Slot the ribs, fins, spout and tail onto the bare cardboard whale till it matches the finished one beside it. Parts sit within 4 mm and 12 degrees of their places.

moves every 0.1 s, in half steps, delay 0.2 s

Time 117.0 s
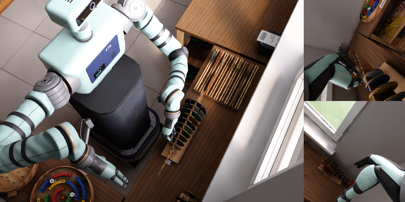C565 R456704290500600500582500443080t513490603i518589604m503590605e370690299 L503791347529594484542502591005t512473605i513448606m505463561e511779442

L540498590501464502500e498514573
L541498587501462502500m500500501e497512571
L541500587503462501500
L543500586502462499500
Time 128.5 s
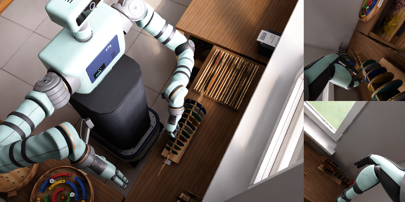C565 R457703290500600500582500443080t513490603i518589604m503590605e370690299 L508790351532593484539502592005t513473605i513448606m505463561e517775449

L562494584492464498500e493512585
L562496584492464498500
L562498584492462498500
L561498582492464498500
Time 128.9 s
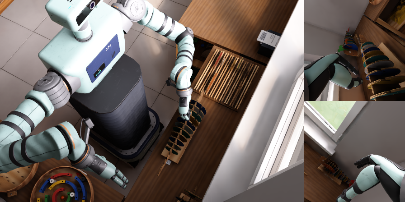C565 R456704290500600500582500443080t513490603i518589604m503590605e370690299 L522789369537592487514508599005t513473605i513449605m505463562e516777468

L561504582492464498500
L562512584492464498500
L562520584492464498500e458510568
L561526582492464498500
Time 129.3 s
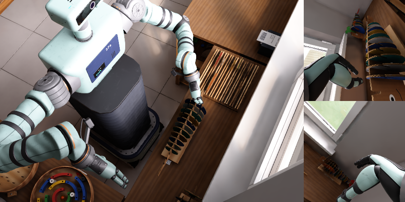C565 R457703290500600500582500443080t513490603i518589604m503590605e370690299 L536790388541591492487515598005t513473605i513449605m505463562e510778485

L560528581492464498500
L560530581492464498500
L560532581492464498500
L560532581494464497500
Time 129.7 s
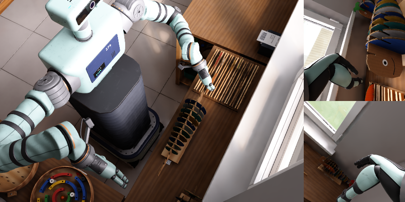C565 R456703290500600500582500443080t513490603i518589604m503590605e370690299 L549796406543590497461522590005t513473605i513449605m505463562e500779498

L560532581492464498500
L560532581491464496500
L560532581491464496500
L559532579492466498500
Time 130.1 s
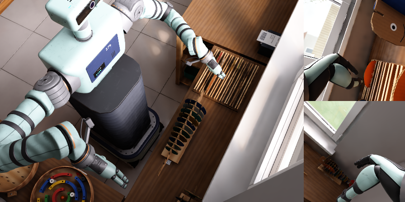C565 R457703290500600500582500443080t513490603i518589604m503590605e370690299 L563803424544590502440528575005t513473605i513449605m505463562e492781504

L558532577495472499500
L553534571497480499500
L540536553499488498500
L524534534
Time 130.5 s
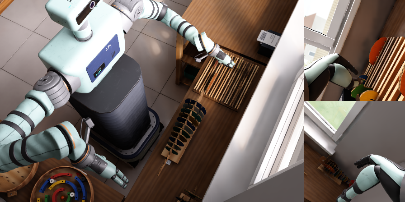C565 R457703290500600500582500443080t513490603i518589604m503590605e370690299 L576810441544590508425532558005t513473605i513449605m505463562e488782505

L510520517
hold
hold
hold
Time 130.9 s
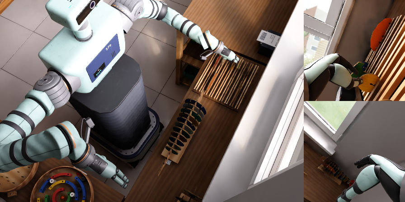C565 R457703290500600500582500443080t513490603i518589604m503590605e370690299 L580816448544589509423532555005t513473605i513449605m505463562e488782505

hold
hold
L499496498
hold
L499498498
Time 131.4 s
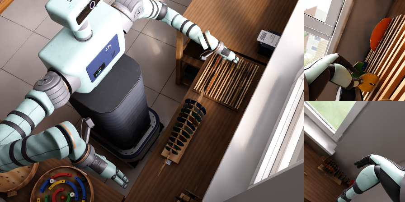C565 R457703290500600500582500443080t513490603i518589604m503590605e370690299 L580816447544589509423532555005t513473605i513449605m505463562e488782505

hold
hold
hold
L497508499t500495500i500503501
L496518498
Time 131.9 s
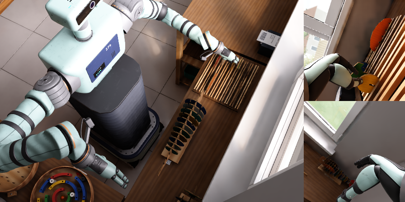C565 R457703290500600500582500443080t513490603i518589604m503590605e370690299 L580817447544589509423532555005t513473605i513449605m505463562e488782505

L498516501t500495500i501505500
L499512503t500495500i501507500
L499506503t500495500i501507499
L499498503498500501500t500498499i500503499
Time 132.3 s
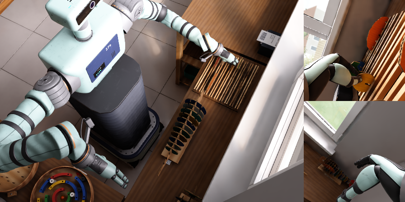C565 R457703290500600500582500443080t513490603i518589604m503590605e370690299 L580820447544589509423533555000t513468605i514453606m505463562e487783504

L499482503t500497498i500504498m500501499
L500464500m500501498
L498442501m500500497
L497424499t501497499
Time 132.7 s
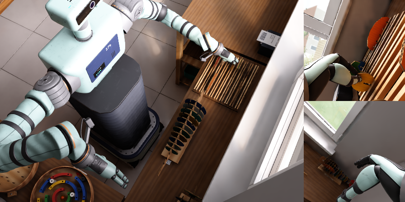C565 R457703290500600500582500443080t513490603i518589604m503590605e370690299 L580817447544590508423533555000t513468604i514454605m505464561e488782505

L491412492
L481408479500502500500
L464428454502508499500
L446456430503514501500e517502486
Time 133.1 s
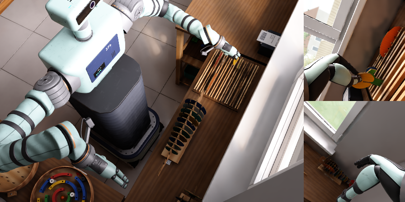C565 R457703290500600500582500443080t513490603i518589604m503590605e370690299 L578799445544590508423533555000t513468604i514454605m505463559e492778508

L436470421504524500500
L435472420505530501500
L435474420505534501500
L434476418505534501500
